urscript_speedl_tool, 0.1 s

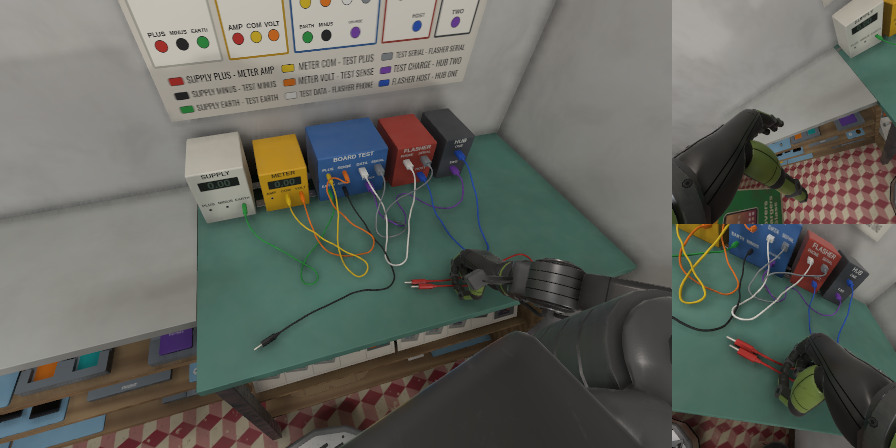R 247 581 325, -21 98 -1, -6 -1 100, 0, tips 18 39 106, 19 52 108, 6 43 71, -10 40 63, -21 39 57. L -437 318 35, 0 100 0, 49 0 -87, 96, tips 15 12 123, 21 -106 124, 4 -106 125, -13 -107 122, -28 -104 102. Base. Head -29 49. Camera 577, 0 76 65, 100 0 0

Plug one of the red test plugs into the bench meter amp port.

speedl(in_tool([-0.047, 0.003, -0.037, 0.00, 0.00, 0.00]), a=5) # right
rq_move(254) # right
set_thumb([-0.004, -0.010, 0.005]) # right
set_index([0.000, 0.000, 0.000]) # right
set_middle([0.000, 0.000, 0.000]) # right
set_ring([0.000, 0.000, -0.014]) # right
set_little([0.000, 0.000, 0.000]) # right
speedl(in_tool([0.000, 0.000, 0.000, 0.00, 0.00, 0.00]), a=5) # left
rq_move(0) # left
set_thumb([0.000, 0.000, 0.000]) # left
set_index([0.000, 0.000, 0.000]) # left
set_middle([0.000, 0.000, 0.000]) # left
set_ring([0.000, 0.000, 0.000]) # left
set_little([0.000, 0.000, 0.000]) # left
set_base([0.000, 0.000, 0.00])
set_head([0.00, 0.00])
